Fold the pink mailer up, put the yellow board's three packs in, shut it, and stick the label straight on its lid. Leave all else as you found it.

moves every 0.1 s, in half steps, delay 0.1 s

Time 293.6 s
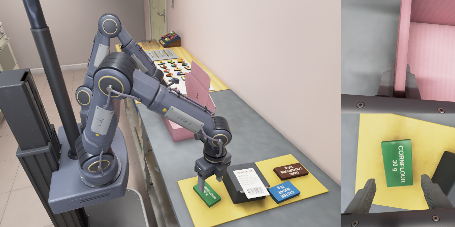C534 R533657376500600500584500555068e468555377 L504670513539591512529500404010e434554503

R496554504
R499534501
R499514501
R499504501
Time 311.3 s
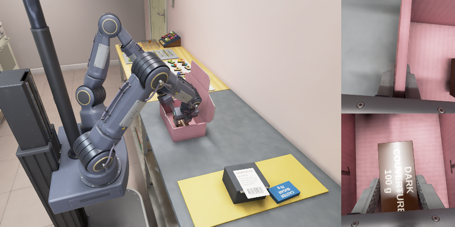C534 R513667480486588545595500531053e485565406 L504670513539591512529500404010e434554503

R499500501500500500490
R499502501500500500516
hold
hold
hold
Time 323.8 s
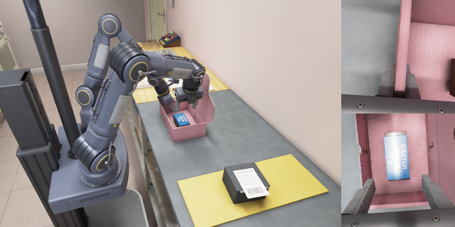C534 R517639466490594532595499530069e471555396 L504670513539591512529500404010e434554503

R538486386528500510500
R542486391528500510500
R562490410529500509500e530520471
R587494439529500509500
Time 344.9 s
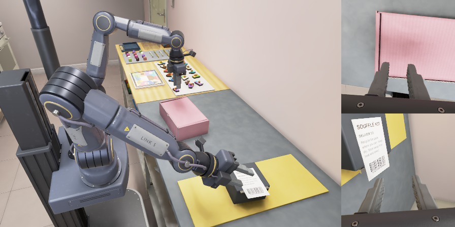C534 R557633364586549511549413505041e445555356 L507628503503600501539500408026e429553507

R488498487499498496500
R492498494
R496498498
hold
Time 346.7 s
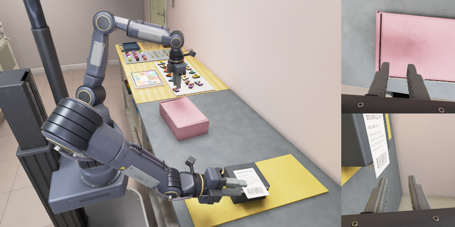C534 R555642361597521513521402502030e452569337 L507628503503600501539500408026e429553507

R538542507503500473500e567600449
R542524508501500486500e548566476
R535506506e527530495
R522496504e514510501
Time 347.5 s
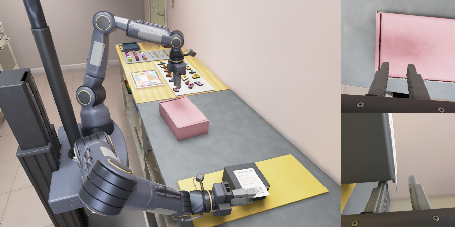C534 R566652362599500512500400500026e468591325 L507628503503600501539500408026e429553507

hold
hold
hold
R497482503
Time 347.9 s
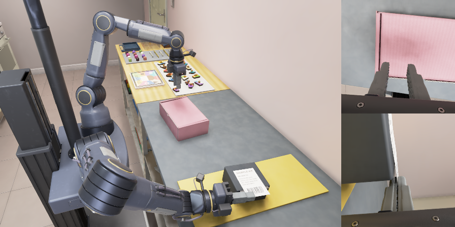C534 R566652362599500512500400500000e468591325 L507628503503600501539500408026e429553507

R497458503
R494422505
R489394515
R474412552497498500500e464422556
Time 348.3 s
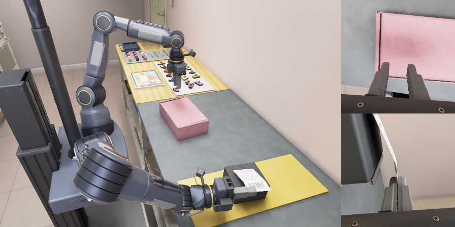C534 R566643362599500512500400500000e464582329 L507628503503600501539500408026e429553507

R458446594496494498500e485450546
R449478612495492497500e509474532
R445488619492492497500e526490523
R445496619493494498500e539504516
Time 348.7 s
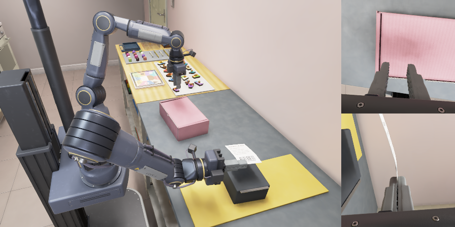C534 R558630379599499516499400503000e460570340 L507628503503600501539500408026e429553507

R445498619495494497500e554514516
R446498617495494497500e568524520
R443498620493492498500e582530529
R445498616493492498500e592536544
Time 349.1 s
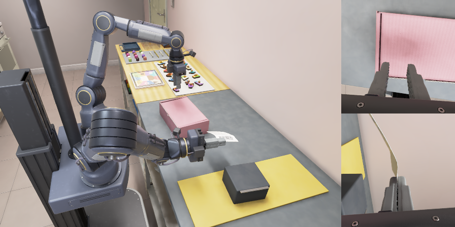C534 R546629405598499520497400508000e472572344 L507628503503600501539500408026e429553507

R446498614495494497500e604540563
R445500621495494497500e611544592
R446500620493492498500e598546611
R445502619493492498500e579538631
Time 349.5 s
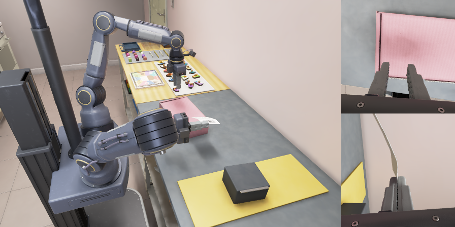C534 R535629431597499525495401512000e494581358 L507628503503600501539500408026e429553507

R443506620495492497500e547510659
R443510617495494497500e510484673
R442512618496496498500e480472676
R447514612497496500500e458472658
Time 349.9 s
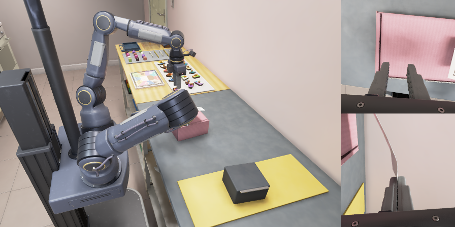C534 R523631457595498530493402517000e504583392 L507628503503600501539500408026e429553507

R451518602499496499500e444476638
R471534552e453488595
R493550504e472500559
R505546482e485504535
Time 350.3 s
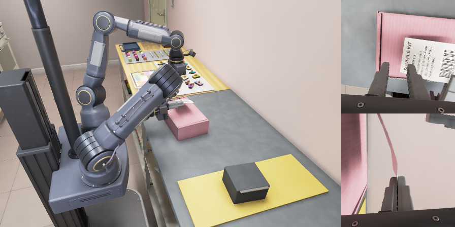C534 R514637476595498532492402519000e494579421 L507628504503600501539500408026e429553507

R505536482e489502526
R502524487e490500519
R501516492e494500514
Re495500507
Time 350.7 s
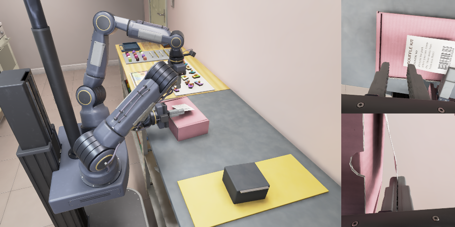C534 R515645473595498532492402518000e491580428 L507628503503600501539500408026e429553507

hold
R499498499
hold
hold
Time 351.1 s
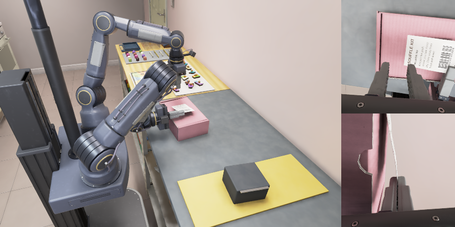C534 R515647473595498532492402519000e490580429 L507628503503600501539500408026e429553507

hold
hold
R500500497
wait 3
R497498500500498500500 L512528465
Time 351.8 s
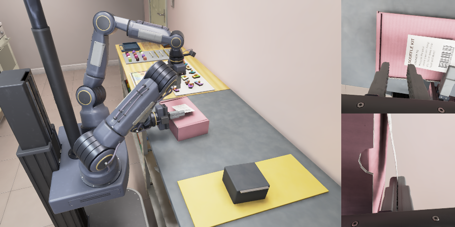C534 R515647472595498532492402519000e491580429 L507628503503600501539500408026e429553507

R499498499e490490504 L525560435
L522584438499502501500
L512588462
L504574483
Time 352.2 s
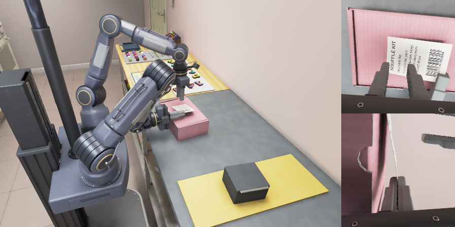C534 R516647472594498533492402519000e489579430 L512642493502600501538500408026e437555503

L500548494e522508489
L499532499
R497498500500500500512 L497524497
R497496500 L497520500
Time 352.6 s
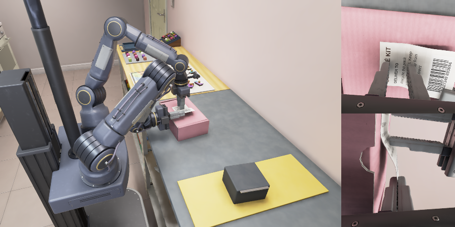C534 R516647472595499532492402519000e489579430 L512652492503600500538499408026e442557501

hold
hold
R493498498
R472496490e475488517
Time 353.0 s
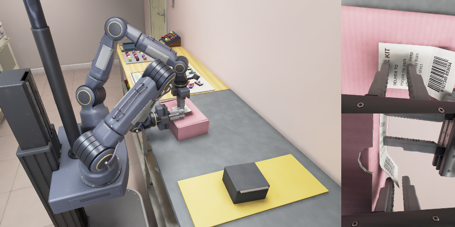C534 R515647472595498533492402519012e489579430 L512653492503600500538499408026e442557501

R449488481e447472531 L497504500
R443464475e428448513 L497488497
R459442469e423428480 L502472490
R495438449e434420441 L512470468
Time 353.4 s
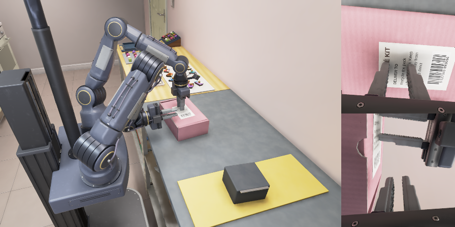C534 R506642468594498533492402519012e479573434 L512652491502600500538499408026e442557501

R528444427500500500540e465430406 L519484449
R549450414500500500540 L522502443
R553454415500500500540 L517516453
R553454415500500500540 L509524471
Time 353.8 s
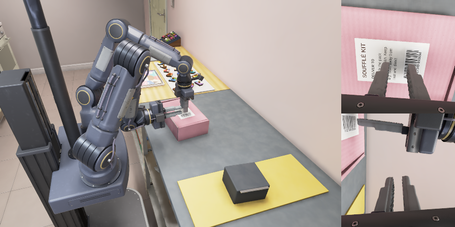C534 R513630453594499533492402519012e470558415 L516650481502600501538500408026e445558497

R546458425500500500540 L501522492
R527474452499502499531 L497514500
R507490483 L499504501
R500498503500500500500 L499488501
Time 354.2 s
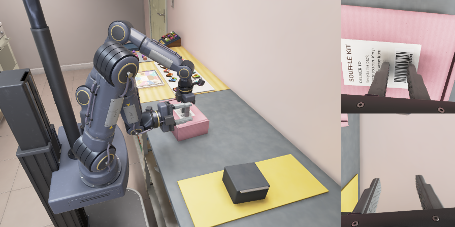C534 R521623440594498533492402519052e464552390 L517653479502600501538500408026e448559495

L496464504
L488432516
L477416531500500500540
R497500500 L461428556500500500540
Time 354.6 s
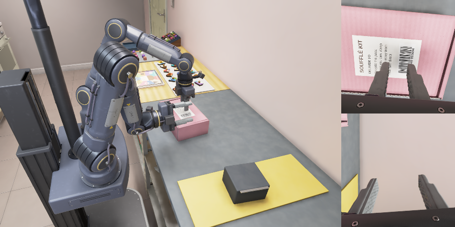C534 R521623440594498533492402519060e464552389 L516643481502600500538500408026e444557496

R497500500 L449450575500500500540
L444464584500500500540
L442468589501500501540
L441468590501500501531
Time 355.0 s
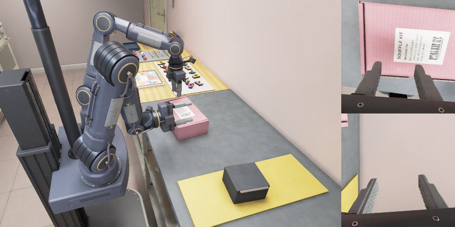C534 R521623440594498533492402519060e464552390 L505632498503600500538499408056e430553504

L444468582
L461478556
L480488529
L491496508
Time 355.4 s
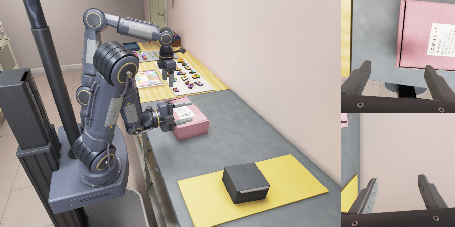C534 R521623440594498533492402519060e464552390 L495627513502600500538500407080e418551510

hold
hold
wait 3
L500498497
hold
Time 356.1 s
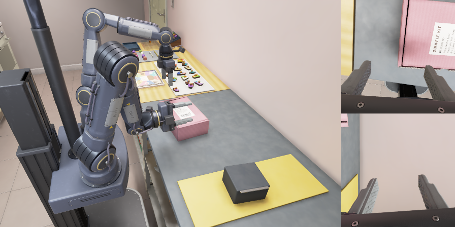C534 R521623440594498533492402519060e464552390 L495627513502600501538500408080e417551511

L500500497
hold
hold
hold
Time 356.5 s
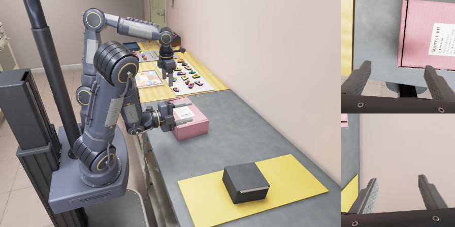C534 R521623440594498533492402519060e464552390 L495627513502600501538500407080e418551511

hold
hold
hold
hold
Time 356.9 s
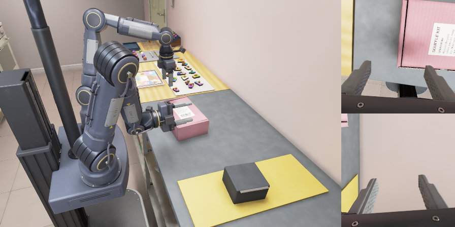C534 R521623440594498533492402519060e464552390 L495627513502600501538500408080e418551511

hold
hold
hold
hold
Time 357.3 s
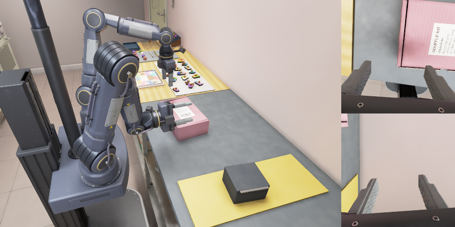C534 R521623440594498533492402519060e464552390 L495627513502600501538500408080e418551511

done
